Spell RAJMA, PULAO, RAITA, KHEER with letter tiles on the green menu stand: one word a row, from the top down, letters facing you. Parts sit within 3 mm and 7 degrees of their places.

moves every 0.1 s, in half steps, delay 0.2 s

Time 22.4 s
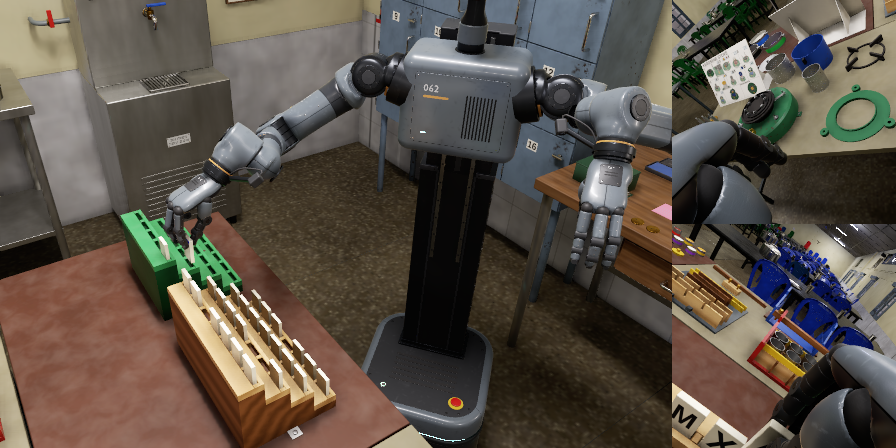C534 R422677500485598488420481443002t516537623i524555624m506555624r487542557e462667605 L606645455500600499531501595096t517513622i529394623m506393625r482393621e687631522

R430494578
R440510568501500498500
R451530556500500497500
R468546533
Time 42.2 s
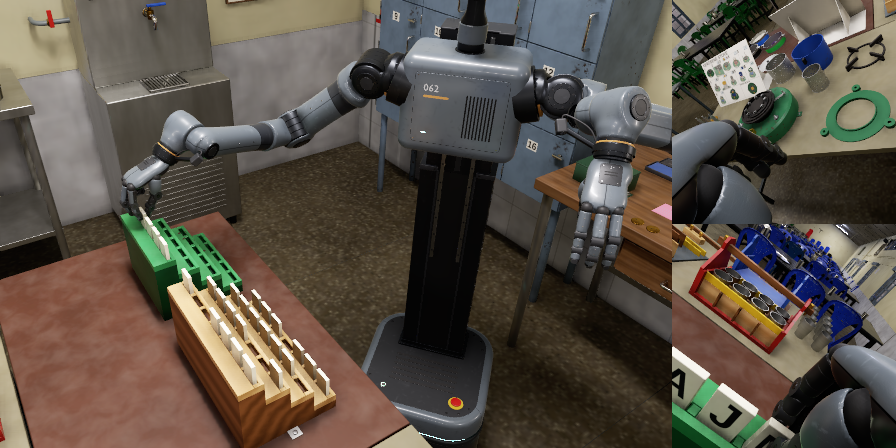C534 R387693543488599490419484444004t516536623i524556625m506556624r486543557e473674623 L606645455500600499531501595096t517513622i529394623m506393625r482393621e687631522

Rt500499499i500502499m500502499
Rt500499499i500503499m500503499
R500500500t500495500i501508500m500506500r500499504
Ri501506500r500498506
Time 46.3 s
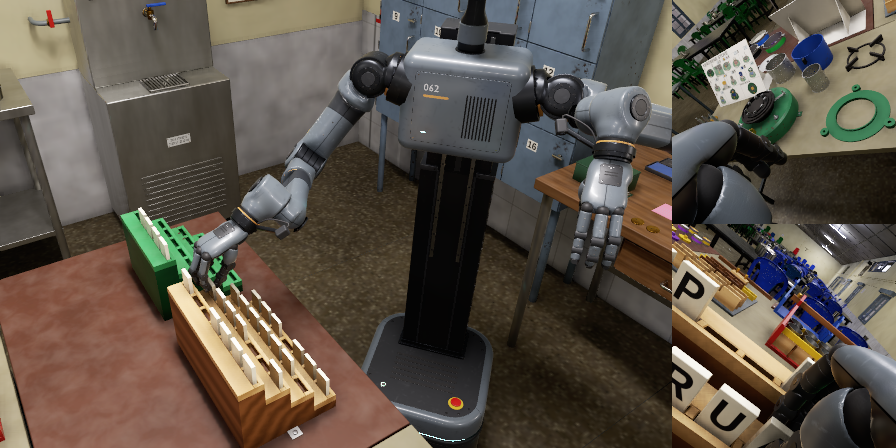C534 R435704493478597487420474446006t516536624i525559625m506558625r487540567e481686598 L606645455500600499531501595096t517513622i529394623m506393625r482393621e687631522

R500492500t503524490i499491496m500490495r500500497e492496501
R499480502t505536482i499485493m500484492
R498464503t506537480i499482492m500483490r500500497
R494452505m500482490r500500497
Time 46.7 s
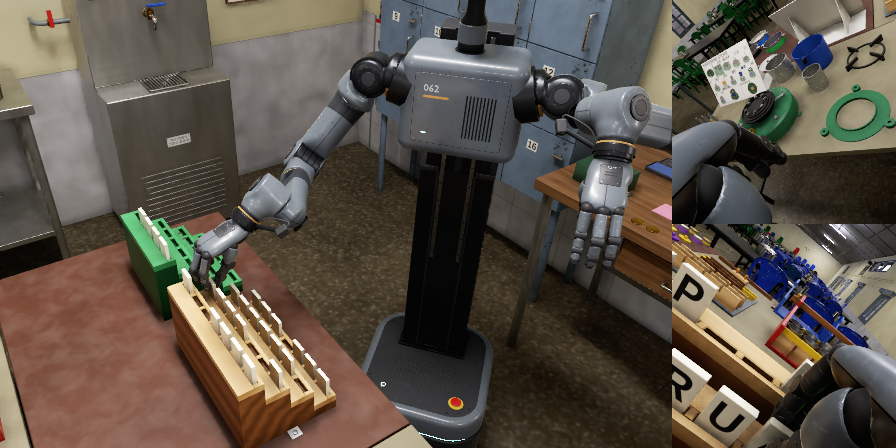C534 R435702493478597487420474446003t516538623i524557625m506557624r487541564e479685598 L606645455500600499531501595096t517513622i529394623m506393625r482393621e687631522

R484456518501500498500r500500497
R469464535r500500497
R452470551500500497500r500500497
R438472566501500496500
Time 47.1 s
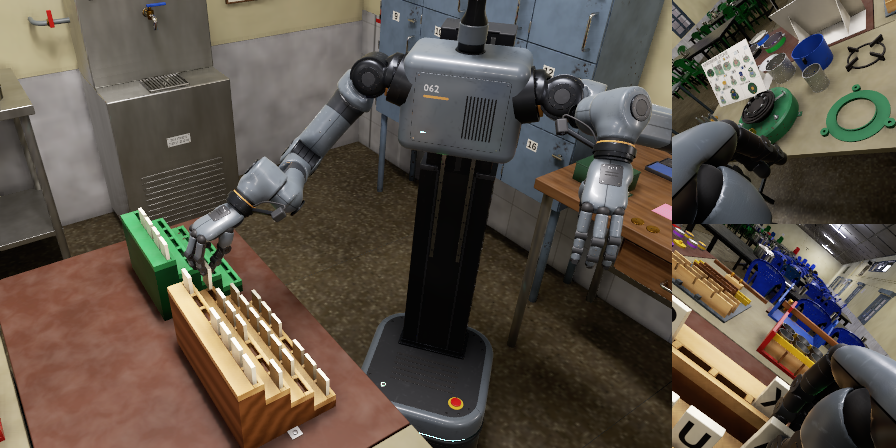C534 R430692498479597487420475446002t516539623i524557624m506557624r487541560e477683599 L606645454500600499531501595096t517513622i529394623m506393625r482393621e687631522

R432472574r500501497
R431472576502498497500e483478552
R432472574e483474550
R430472575502500497500t506535481i499482491r500501499
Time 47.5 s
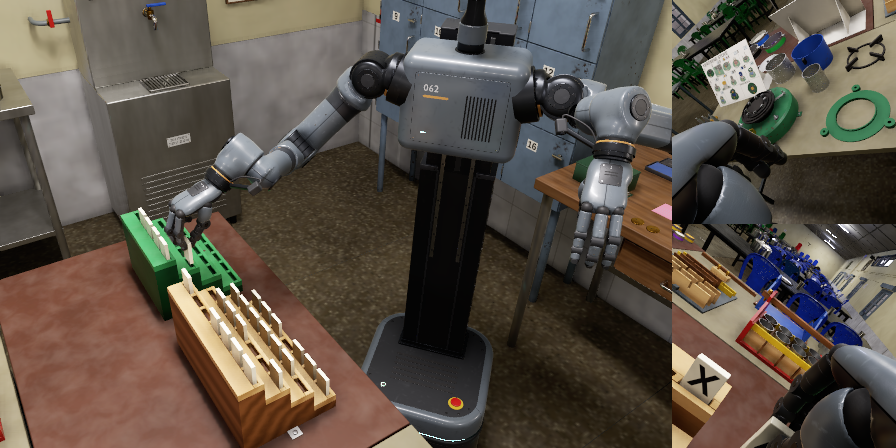C534 R418687512481597488419478445002t516539623i524557624m506557624r487541557e474680610 L606645455500600499531501595096t517513622i529394623m506393625r482393621e687631522

R428472576
R432472574501500496500
R432474574
R431474576502500497500
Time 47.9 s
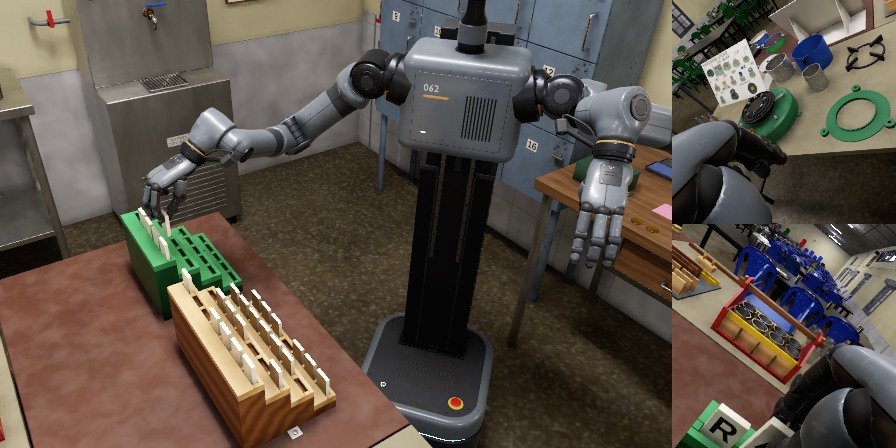C534 R403681529484598488419480445002t516539623i524557624m506557624r486542557e471675619 L606645455500600499531501595096t517513622i529394623m506393625r482393621e687631522

R431476576
R435482571502500497500
R442502562
R453522550501500498500
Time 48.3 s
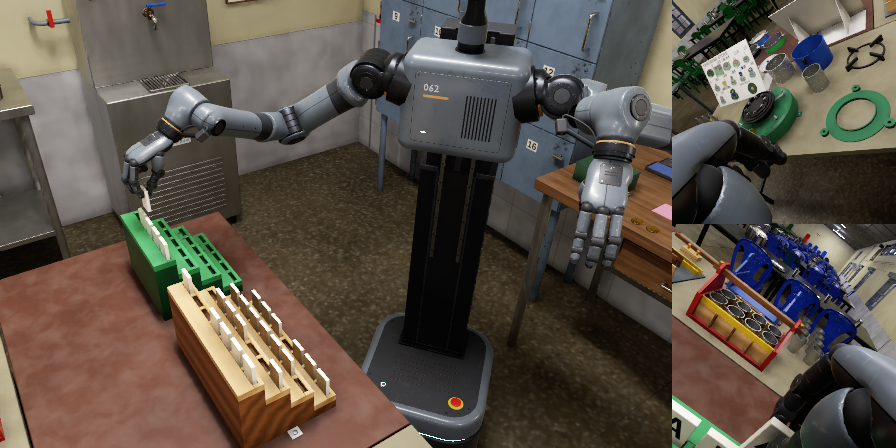C534 R388676545487599490419483444002t516539623i524557624m506557624r486542557e469670624 L606645455500600499531501595096t517513622i529394623m506393625r482393621e687631522

R471542533
R486552515
R496546505
R500530500
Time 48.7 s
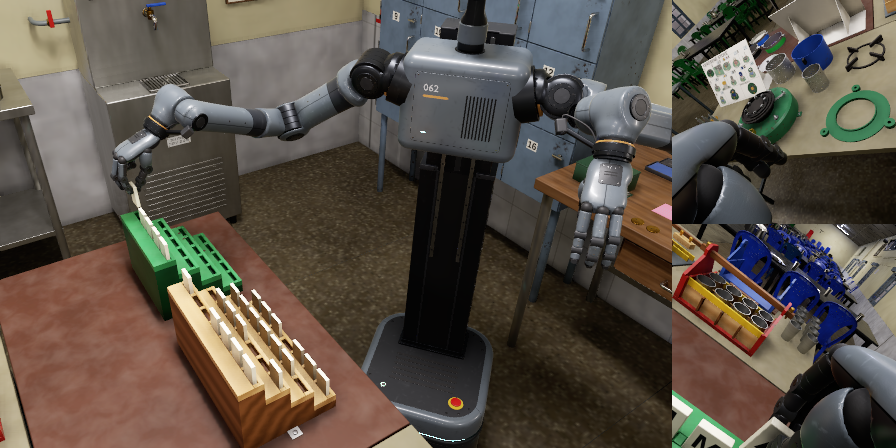C534 R381684553488599490419485444002t516539623i524557624m506557624r486542557e470671625 L606645455500600499531501595096t517513622i529394623m506393625r482393621e687631522

R500516500
R500506500
hold
R500500500
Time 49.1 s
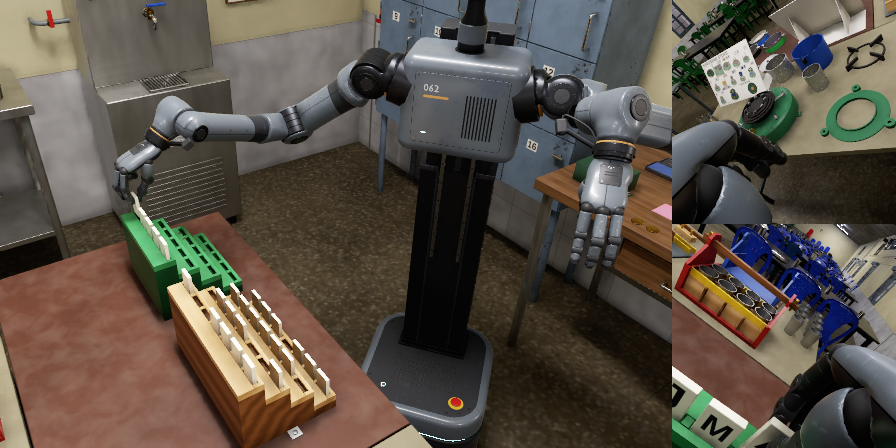C534 R381688553488599490419484444002t516539623i524557624m506557624r486542557e472672626 L606645455500600499531501595096t517513622i529394623m506393625r482393621e687631522

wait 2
R500502500503502502500
R501506498506502505500
R503512500
R502514501
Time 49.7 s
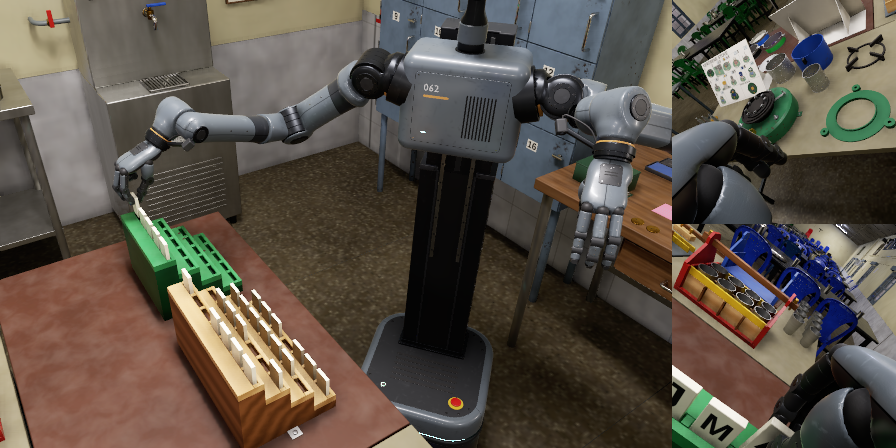C534 R381689553487599492418484444002t516539623i524557624m506557624r486542557e472673625 L606645455500600499531501595096t517513622i529394623m506393625r482393621e687631522

R500518500
R500518500t505527487i499486494m500487493
R500512500t502510497i500495499m500495498
Rt500499500i500501500m500501500
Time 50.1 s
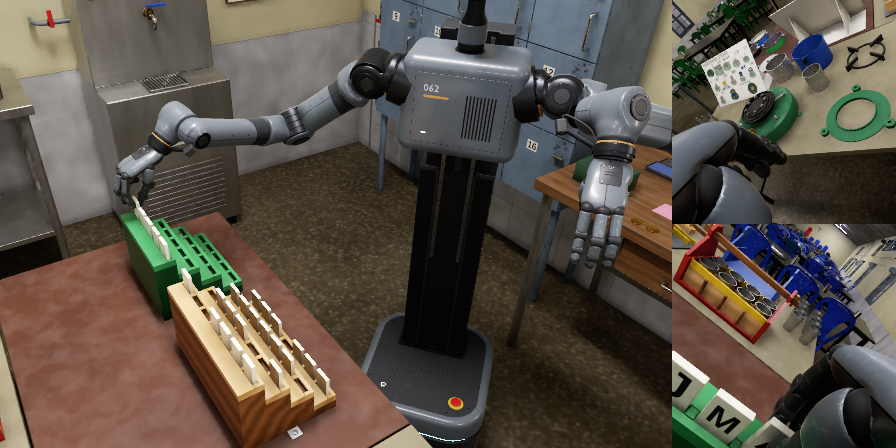C534 R381693553486599493419484444002t516539623i524557624m506557624r486542557e473674626 L606645455500600499531501595096t517513622i529394623m506393625r482393621e687631522

Rt500499500i500501500
Rt500499500i500502500m500502500
Rt500499500i500502500m500502500
R500500500t500494500i500505500m500505500r500499502
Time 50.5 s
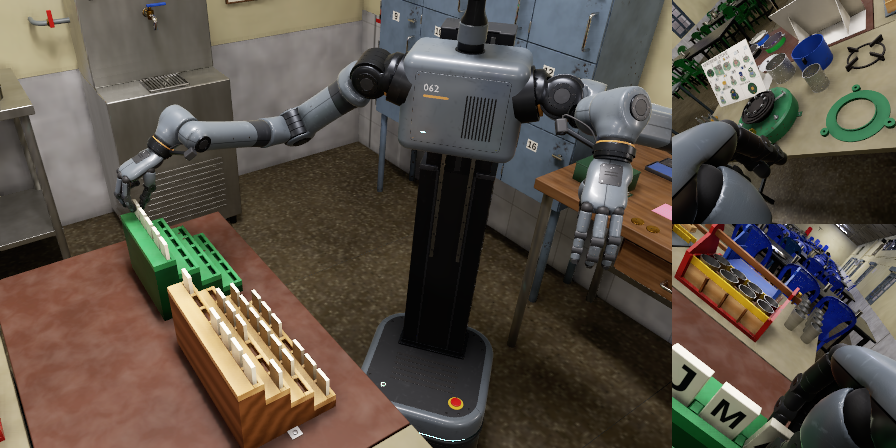C534 R381693553486599493419484444007t516536624i525559624m506559624r486542557e473674626 L606645455500600499531501595096t517513622i529394623m506393625r482393621e687631522

Rt500493500i500505500r500499505
Rt501495500i500503500m500502500r500498506
Rt501499500i500500501r500499506
Ri500499500r500499505
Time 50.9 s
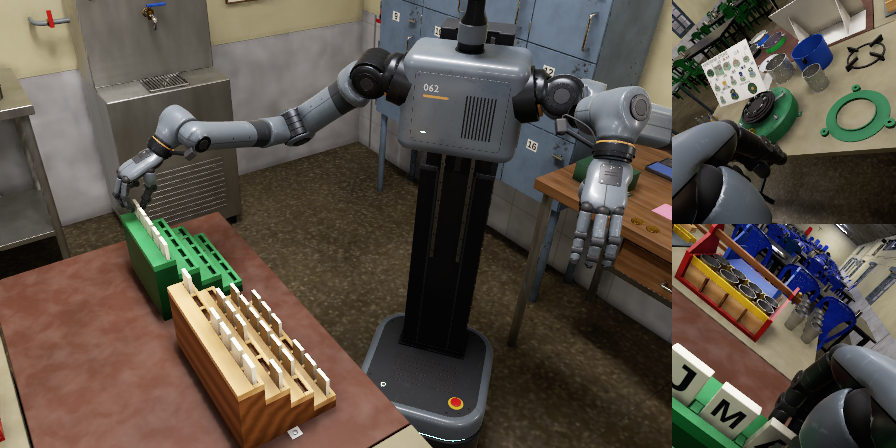C534 R381693553486599493419484444017t516531624i525564624m506563624r487541560e473674626 L606645455500600499531501595096t517513622i529394623m506393625r482393621e687631522

hold
R500496500r500500502
R500482500
R501468498
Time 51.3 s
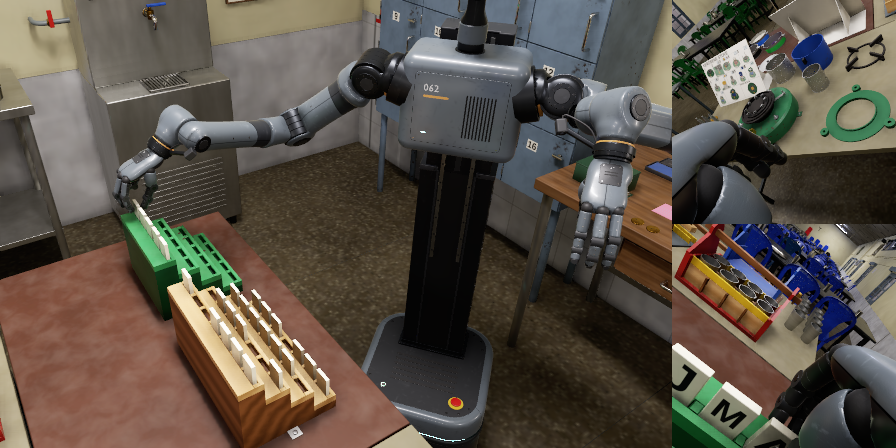C534 R381693553486599493419484444016t517530624i525563624m506563624r487540566e473674626 L606645455500600499531501595096t517513622i529394623m506393625r482393621e687631522

R504466495
R508472489
R521482471
R535494449499500502500e498504489
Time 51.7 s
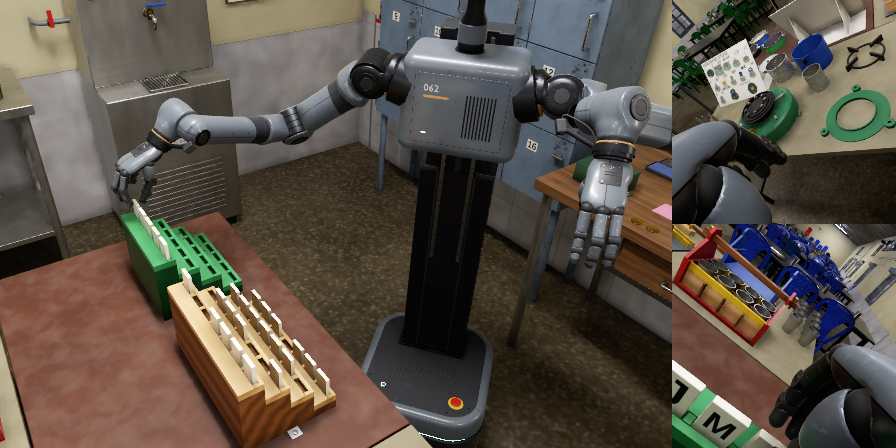C534 R381687552486599493419484444016t517530624i525563624m506563624r487540566e471672625 L606645455500600499531501595096t517513622i529394623m506393625r482393621e687631522

R548500429
R556500414499500502500
R561500408499500502500
R563500408497500500500
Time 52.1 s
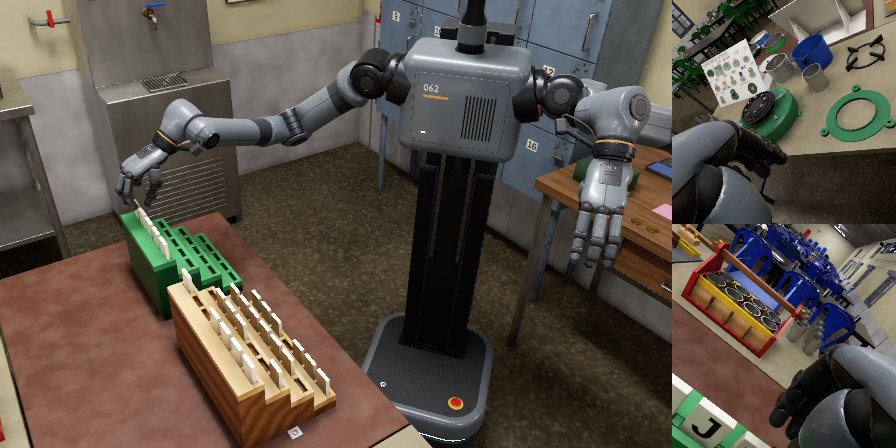C534 R391686537484598492419483444016t517530624i525563624m506563624r487540566e471674620 L606645455500600499531501595096t517513622i529394623m506393625r482393621e687631522

R562500409496500502500
R561500411
R562498409499500502500
R563500408499500502500
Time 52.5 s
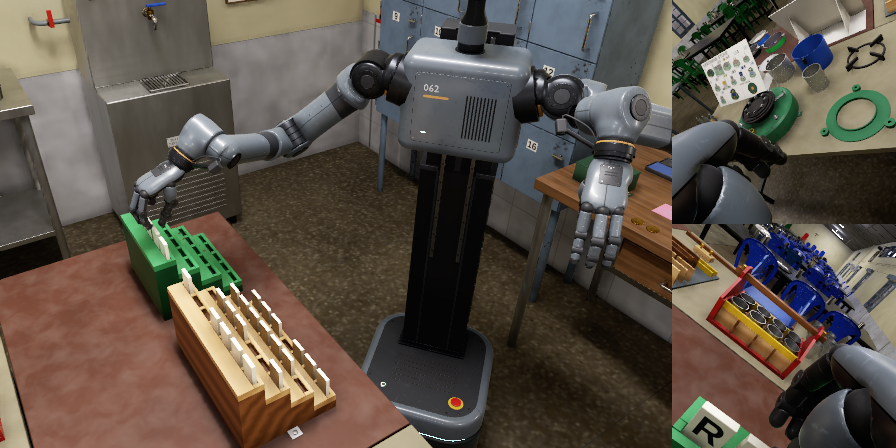C534 R403686519483598491419481445016t517530624i525563624m506563624r487540566e471677609 L606645455500600499531501595096t517513622i529394623m506393625r482393621e687631522

R562500406498500503500
R561500408
R562500409497498500500
R562500409496498502500e510496433
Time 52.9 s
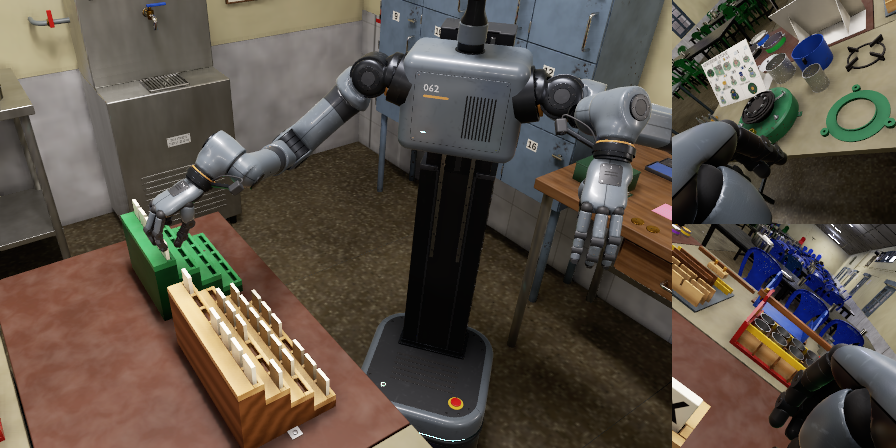C534 R418686496481598490419479446016t517530624i525563624m506563624r487540566e472678594 L606645455500600499531501595096t517513622i529394623m506393625r482393621e687631522

R561500411e511492431
R561500411499500502500
R562500409499500502500
R561498411496500502500
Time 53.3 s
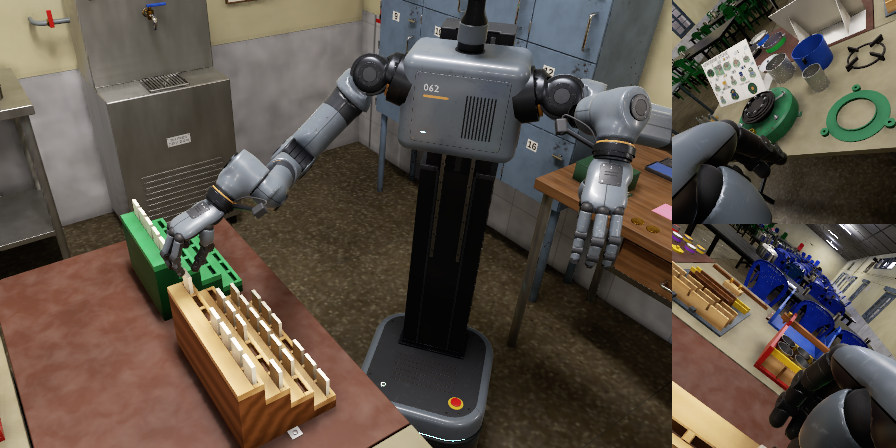C534 R430686479480597488419477445016t517530624i525563624m506563624r487540566e475677578 L606645455500600499531501595096t517513622i529394623m506393625r482393621e687631522

R553498422496500502500
R541500441
R526504465
R513506482
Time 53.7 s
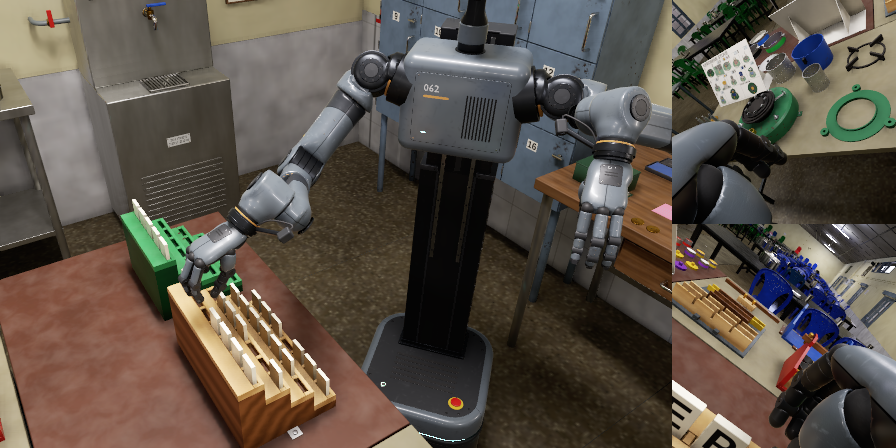C534 R443686459478597487420475446016t517531624i525563624m506563624r487540566e480674564 L606645454500600499531501595096t517513622i529394623m506393625r482393621e687631522

R502504494
R500504500
hold
hold
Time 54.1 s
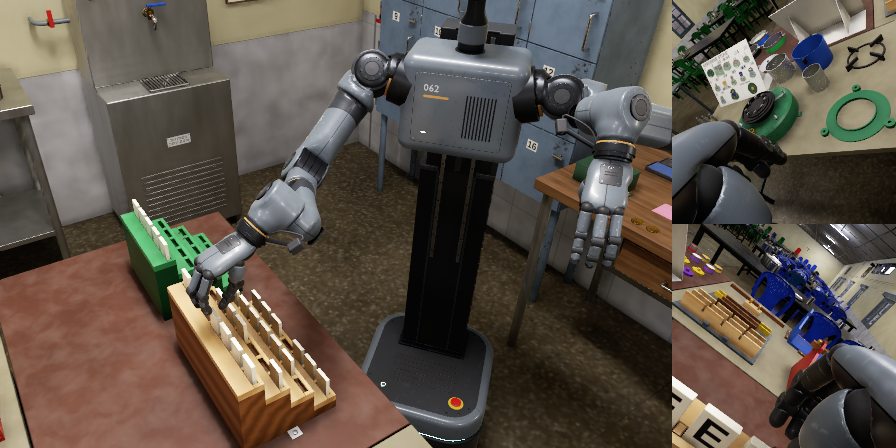C534 R444687456478597487420475446016t517531624i525563624m506563624r487540566e482674562 L606645455500600499531501595096t517513622i529394623m506393625r482393621e687631522

hold
R497512500
R496524499499500502500t500503500i500498500m500498500
R498530499t500505500i500496500m500496500
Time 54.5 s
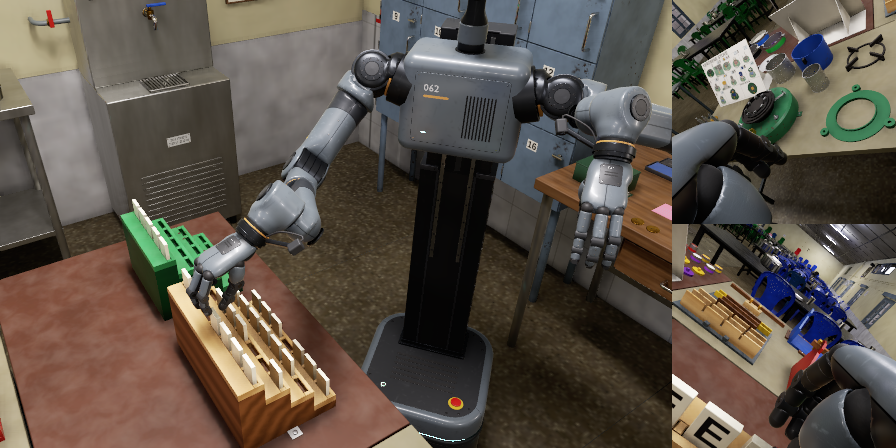C534 R444687456478597486420475446016t517531624i525563624m506563624r487540566e482674562 L606645455500600499531501595096t517513622i529394623m506393625r482393621e687631522

R500526500t500505500m500496500
R500516500t500505500i500496500m500496500
R500506500t500505500i500496500m500496500
Rt500499500i500496500m500498500
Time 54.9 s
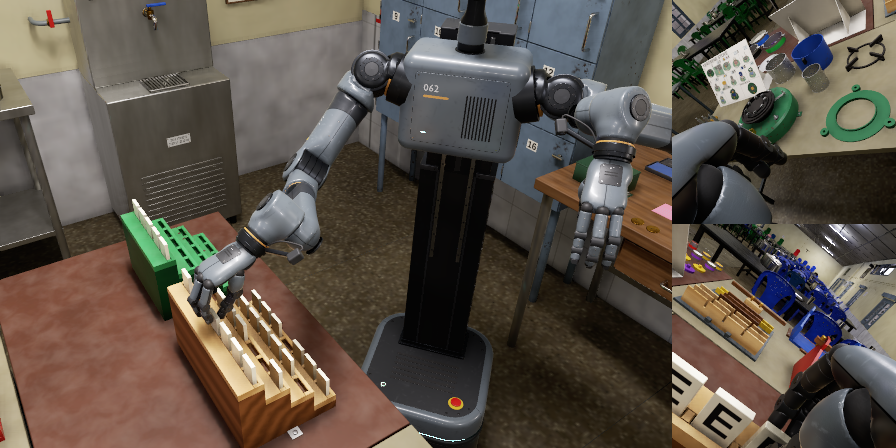C534 R444693456478597486420474446008t517535624i525560624m506559624r487540566e483676563 L606645455500600499531501595096t517513622i529394623m506393625r482393621e687631522

R500500500t501508498i500497499m500497499
R500494500t503522491i499491496m500491495r500500498
R499482502t505535483i499485493m500485492r500500497
R498460503t505536480i499483492m500484490
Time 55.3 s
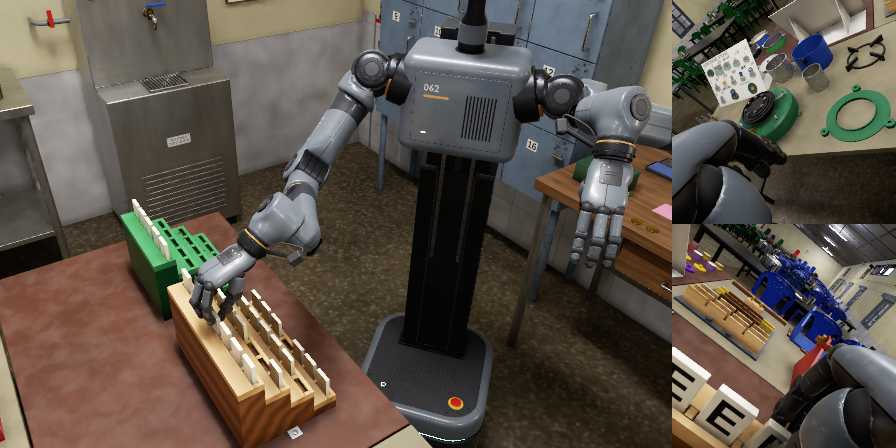C534 R444693456478597486420474446004t517537624i524557624m506557624r487540566e483676563 L606645455500600499531501595096t517513622i529394623m506393625r482393621e687631522

R495444506i499482492m500483490r500500497e484484495
R491450523t506534482m500483491r500500497
R483462542501500498500
R472490564r500500497
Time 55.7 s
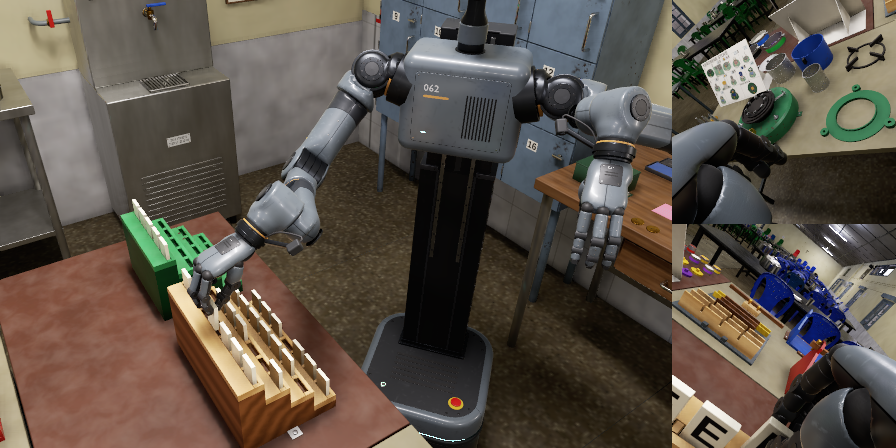C534 R443683459478596486420474446002t517539623i524557624m506557624r487540562e480674563 L606645455500600499531501595096t517513622i529394623m506393625r482393621e687631522

R464512583501498498500
R460524590
R460526595500500497500r500501498
R461528593
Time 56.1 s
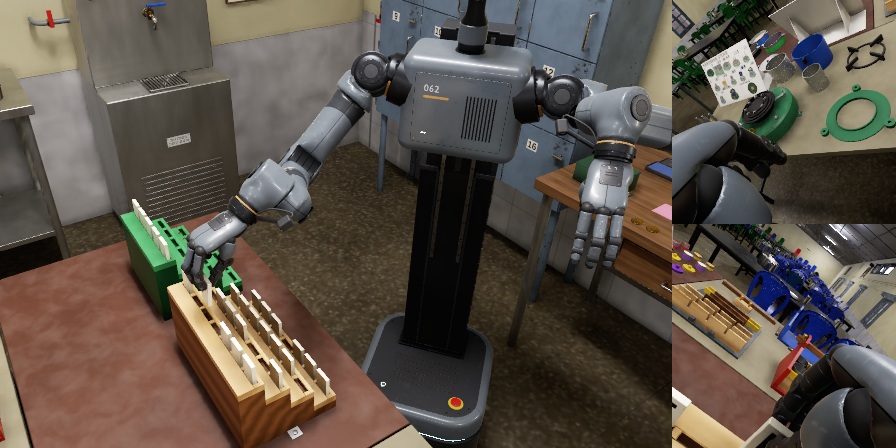C534 R436684475479597486420475445002t517539623i524557624m506557624r487540559e476678578 L606645455500600499531501595096t517513622i529394623m506393625r482393621e687631522

R461528593501500498500
R461530593r500501499e498508590
R461528593501500498500e502502588
R461528593502500497500e508502586
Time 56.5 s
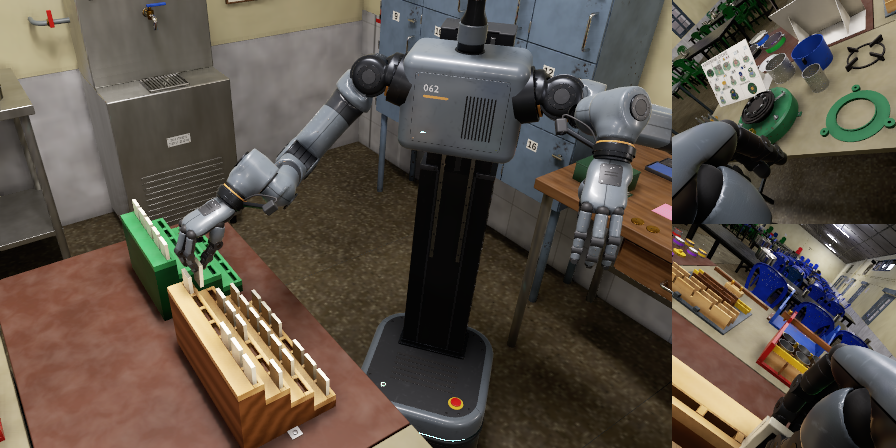C534 R428690496480597486420476445002t517539623i524557624m506557624r487541557e475682598 L606645455500600499531501595096t517513622i529394623m506393625r482393621e687631522

R462526589e512500578
R467524578501500498500e513498570
R474518563
R483514540
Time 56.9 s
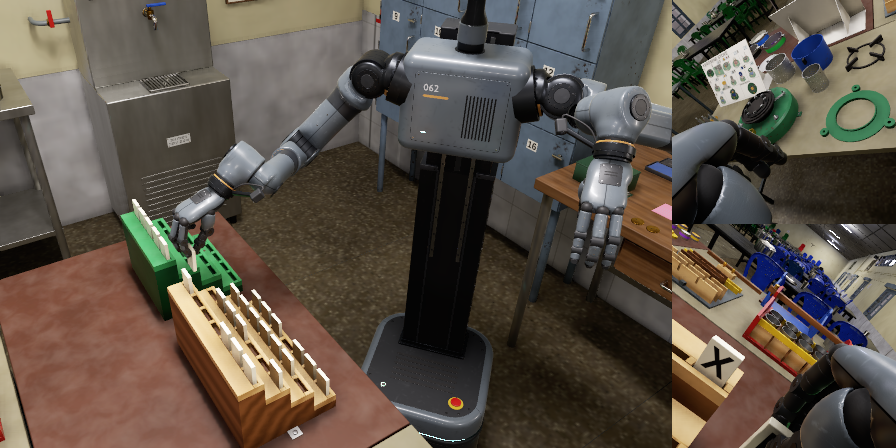C534 R420696515482597487420478445002t517539623i524557624m506557624r487542557e478682616 L606645455500600499531501595096t517513622i529394623m506393625r482393621e687631522

R491510518
R498508506
R499506502
R500504500
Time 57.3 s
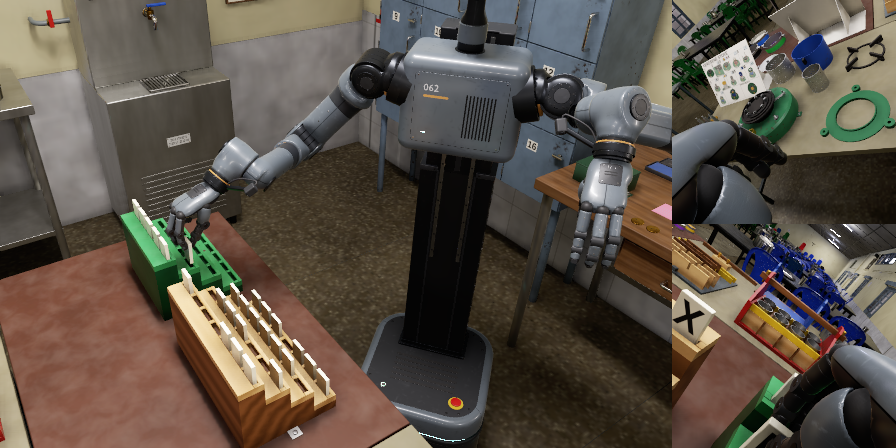C534 R418698521482598487420478445002t517539623i524557624m506557624r487542557e480682620 L606645455500600499531501595096t517513622i529394623m506393625r482393621e687631522

hold
hold
hold
R500504500500498500500
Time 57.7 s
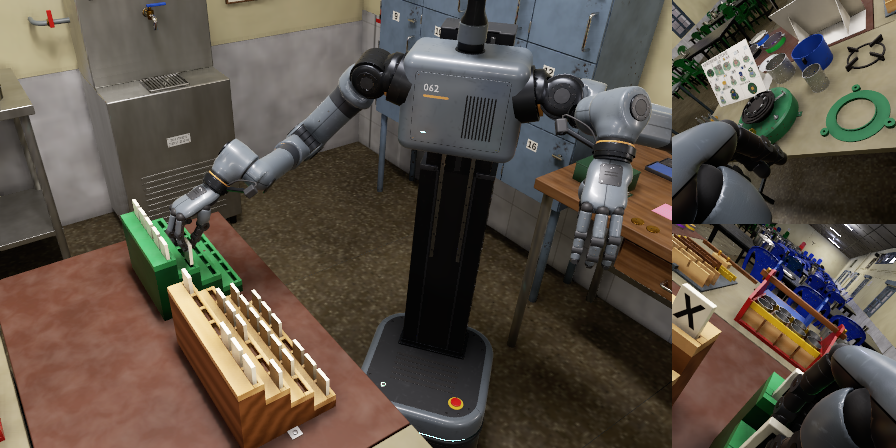C534 R418699521482598487420478445002t517539623i524557624m506557624r487542557e480682620 L606645455500600499531501595096t517513622i529394623m506393625r482393621e687631522

R499508502498496499500
R499512502
R499514502500498500500
R500516500
R500518500t504527488i499486494m500487494r500501500
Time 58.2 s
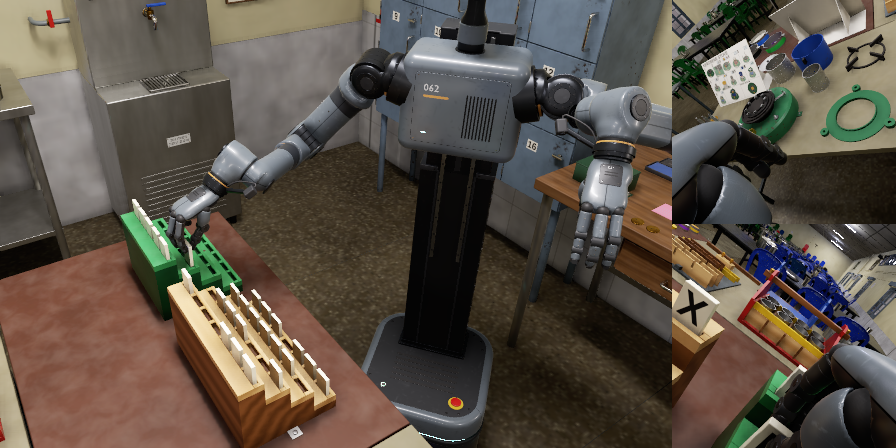C534 R417701521483598486421478443002t517539623i524557624m506557624r487542557e480682621 L606645455500600499531501595096t517513622i529394623m506393625r482393621e687631522

R500512500t501510497i500495498m500496498r500501500
R500506500t500499500i500501500m500501500r500499500
Rt500499500r500499500
Rt500499500i500502500m500502500
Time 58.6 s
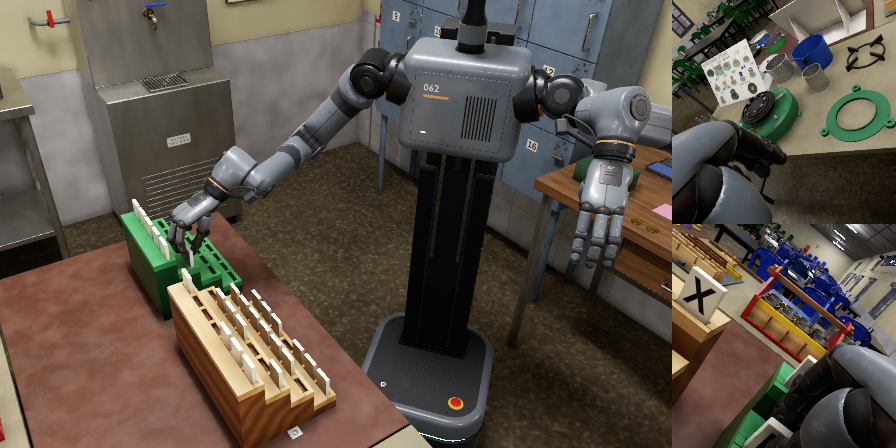C534 R417704521483598486421478443003t517537623i524558624m506557624r486543557e481683621 L606645455500600499531501595096t517513622i529394623m506393625r482393621e687631522

Rt500498500i500502500m500502500
Rt500494500i500505500m500505500r500500502
Rt500494500i500505500m500505500r500499505
Rt500496500i500503500m500503500r500498506
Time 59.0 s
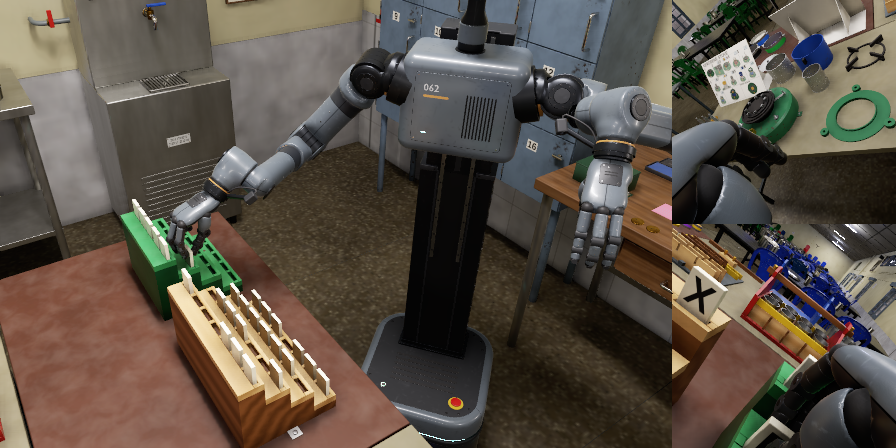C534 R417704521483598486421478443010t517534623i525561624m506561624r487542557e481683621 L606645455500600499531501595096t517513622i529394623m506393625r482393621e687631522

Ri500500501r500499506
Ri500499500r500500505
R500498500
R500494500
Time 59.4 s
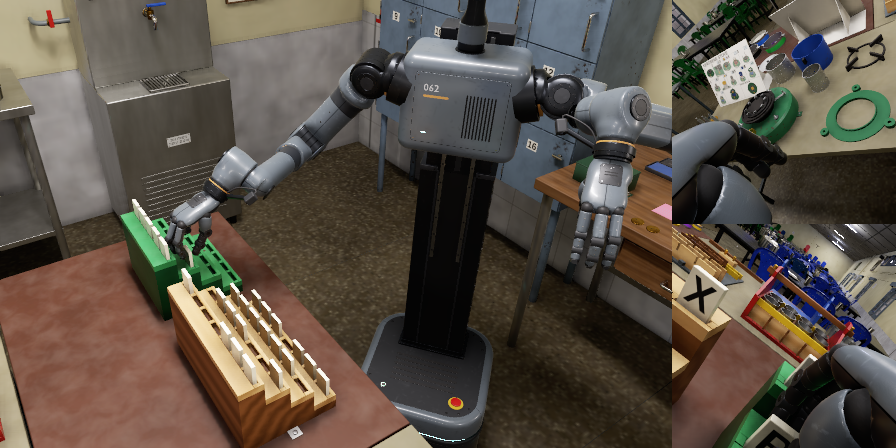C534 R417704521483598486421478443017t517530623i525564625m506564624r487540565e481683621 L606645455500600499531501595096t517513622i529394623m506393625r482393621e687631522

R500478500
R501464498
R506462492
R514468481
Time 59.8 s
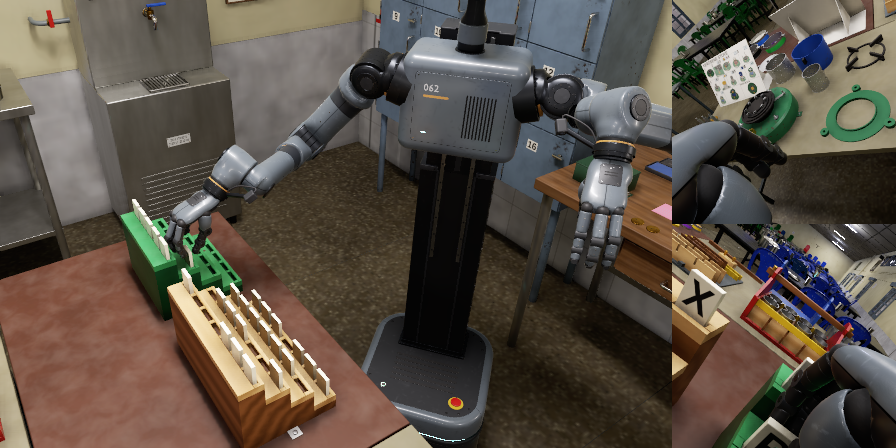C534 R418700521483598486421478443017t516530623i525563624m506564624r487541566e480682621 L606645455500600499531501595096t517513622i529394623m506393625r482393621e687631522

R528482459499502502500
R540494435500502503500
R552502419500502503500
R558502411500502503500e496508428
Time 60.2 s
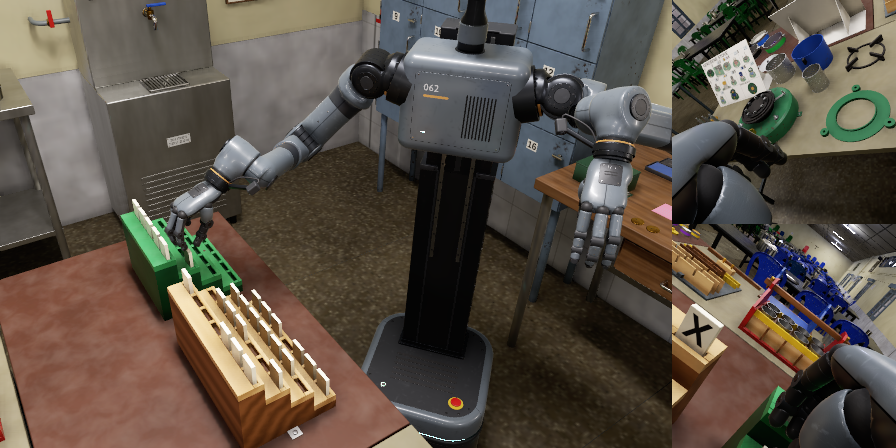C534 R422695515482597486421477444017t516530623i525563624m506564624r487541566e478683614 L606645455500600499531501595096t517513622i529394623m506393625r482393621e687631522

R561502408500502503500e498506422
R558500411499502504500e507506420
R553502422e511504428
R542502439499502502500e512500444
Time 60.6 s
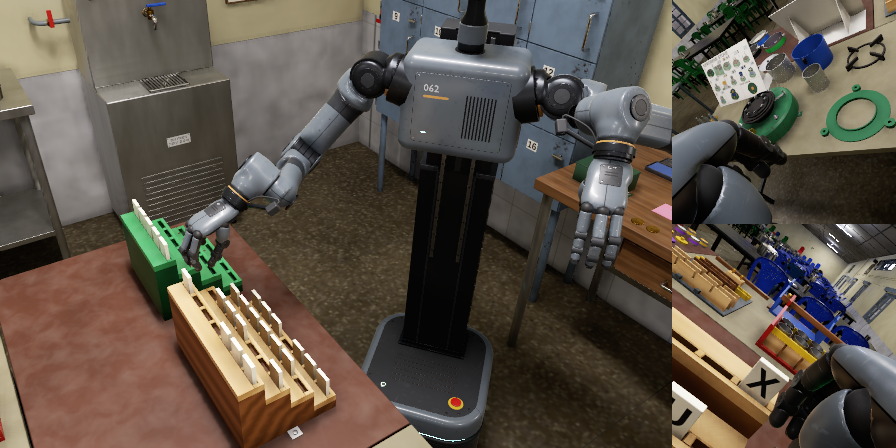C534 R434696495479597487420476445017t516530623i525563624m506564624r487541566e479685596 L606645455500600499531501595096t517513622i529394623m506393625r482393621e687631522

R526504462
R511506481
R504506495
R500504500
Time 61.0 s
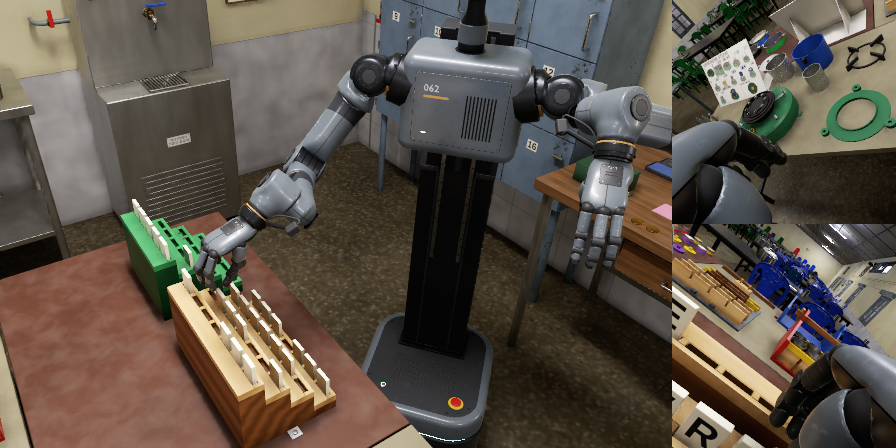C534 R442697483478597487420474446017t517530623i525563624m506564624r487541566e481685588 L606645455500600499531501595096t517513622i529394623m506393625r482393621e687631522

hold
hold
hold
R500514500
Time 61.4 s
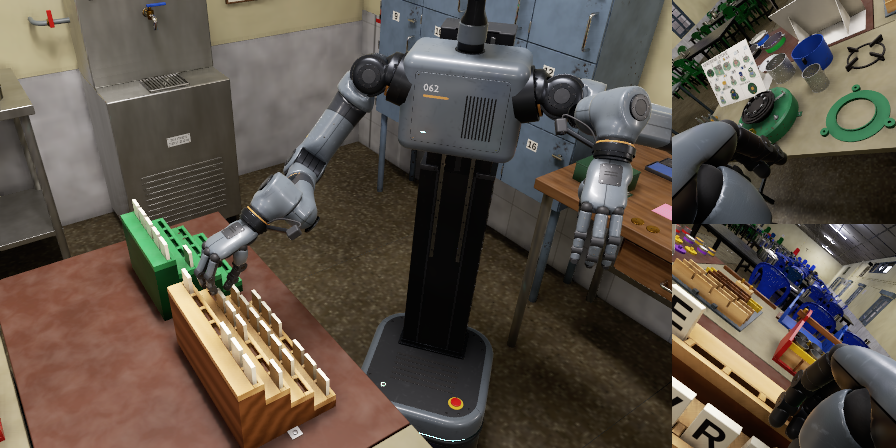C534 R442697483478597487420474446017t517530623i525563624m506564624r487541566e481685588 L606645455500600499531501595096t517513622i529394623m506393625r482393621e687631522

R500528500t500502500i500498500m500498500
R500532500t500505500i500496500m500496500
R500526500
R500516500t500504500i500496500m500496500
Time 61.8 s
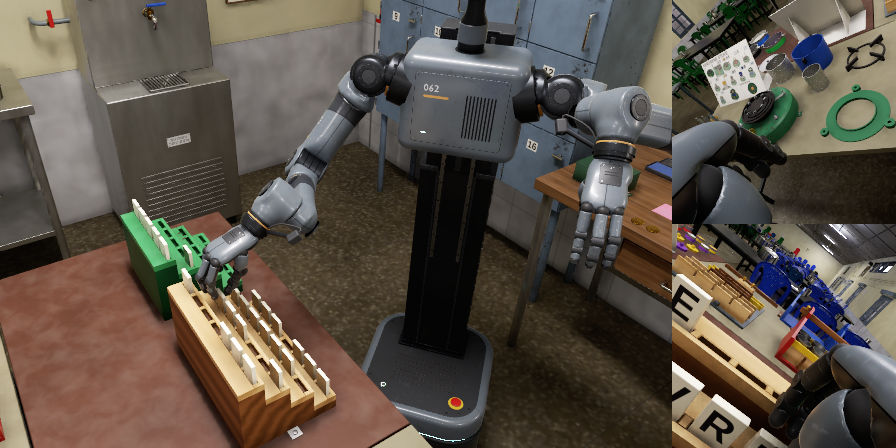C534 R442702483478597487420474446013t517532624i525562624m506562624r487541566e482686589 L606645455500600499531501595096t517513622i529394623m506393625r482393621e687631522

R500506500t500504500i500496500m500496500
Rt500504500i500496500m500496500
R500498500t501500500i500499500m500501500
R500494500t502514495i500494497m500495497r500500499
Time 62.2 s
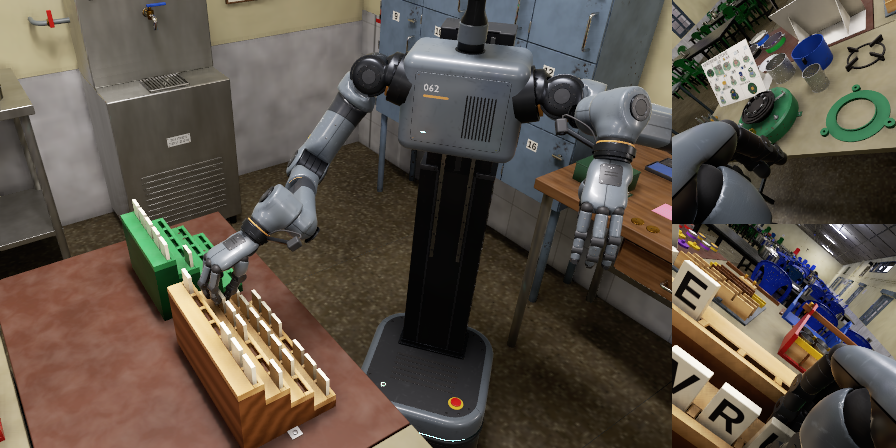C534 R442704483478597486420474446006t516535624i524558625m506558625r487541566e482686589 L606645455500600499531501595096t517513622i529394623m506393625r482393621e687631522

R499486502t504528488i499487495m500488494r500500497
R499476502t505536481i499482492m500483491
R498468503r500500497
R490470513i498481491m500483491r500500497
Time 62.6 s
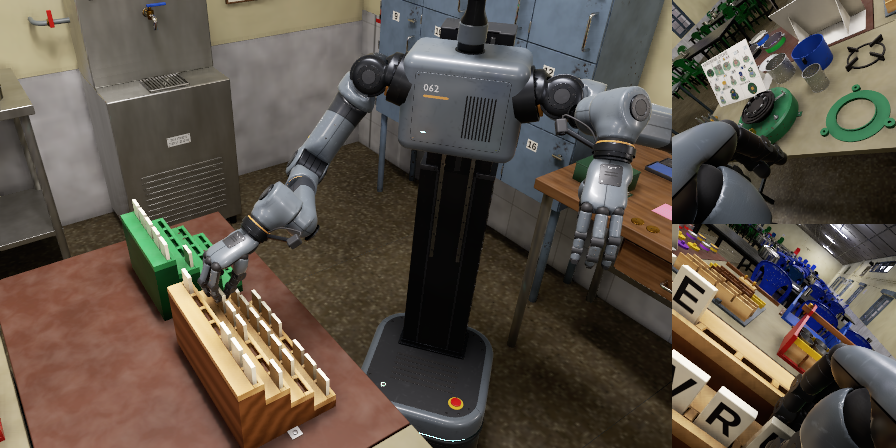C534 R442701483478597486420474446002t516538623i524557624m506557624r487541564e482686589 L606645455500600499531501595096t517513622i529394623m506393625r482393621e687631522

R481478529
R467482551501500498500r500500497
R455478571e480492560
R446474582500498497500r500501497
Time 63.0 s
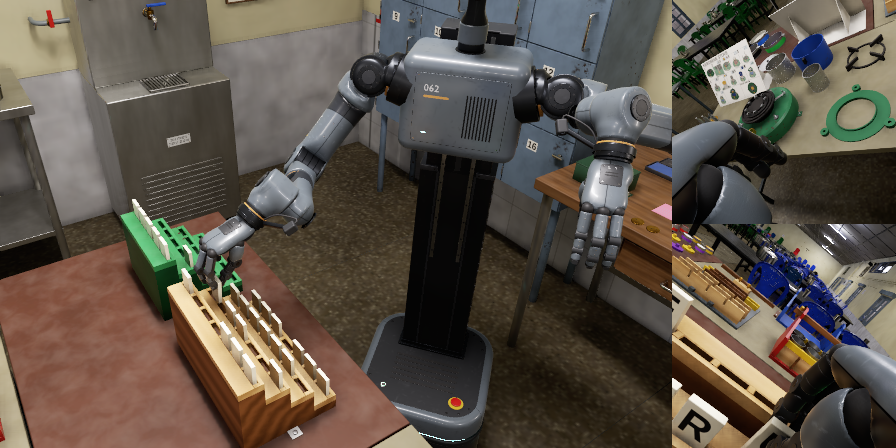C534 R437695491479597487420475446002t516539623i524557624m506557624r487541560e480685593 L606645454500600499531501595096t517513622i529394623m506393625r482393621e687631522

R443472587
R443472587501500498500
R444472586501500498500r500501499
R444474586501500496500
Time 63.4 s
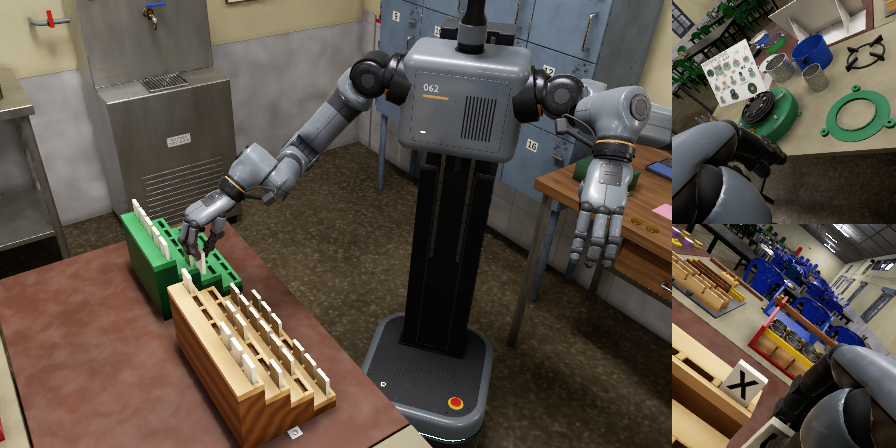C534 R426690508480597486420476445002t516539623i524557624m506557624r487542558e477683608 L606645455500600499531501595096t517513622i529394623m506393625r482393621e687631522

R447482585
R452502574501500498500
R462524559
R475542537
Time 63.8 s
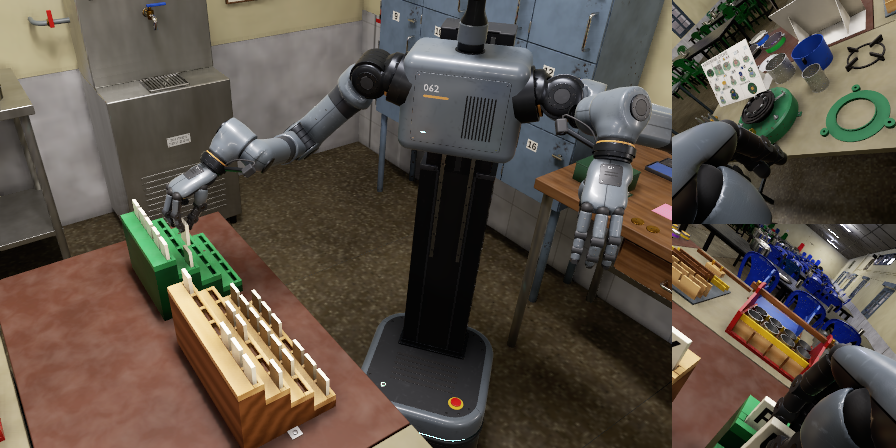C534 R414688527483598487420478445002t516539623i524557624m506557624r486542557e478680621 L606645455500600499531501595096t517513622i529394623m506393625r482393621e687631522

R487552518
R496546505
R500534503e508502509
R500516500
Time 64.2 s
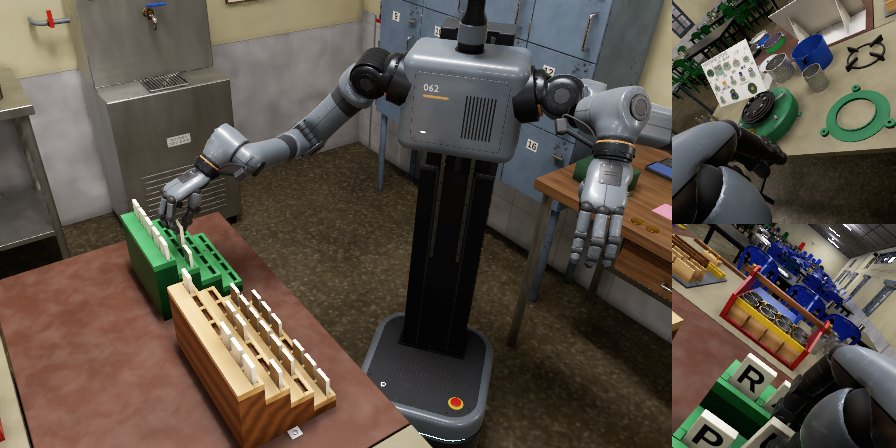C534 R411697531483598487420478445002t516539623i524557624m506557624r486542557e482682625 L606645455500600499531501595096t517513622i529394623m506393625r482393621e687631522

hold
hold
hold
R501504498
R500510500502498501500
